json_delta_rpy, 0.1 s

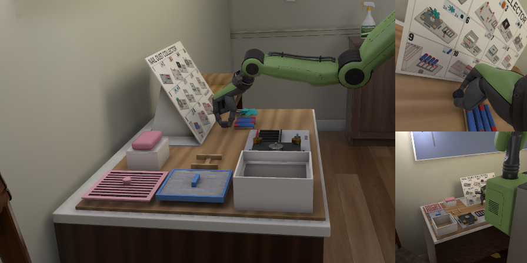R 635 -409 821, 0 0 -100, 77 -63 0, 11, tips 16 29 124, 16 63 125, 7 45 62, -10 43 56. Base. Camera 682 1014 1238, 3 -95 -30, -100 -1 -6

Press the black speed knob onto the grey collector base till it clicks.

{"arm": {"position": {"x": -15.3, "y": 9.4, "z": 4.8}, "rotation": {"roll": -0.5, "pitch": 0.2, "yaw": 0.7}, "grip": 0.00}}
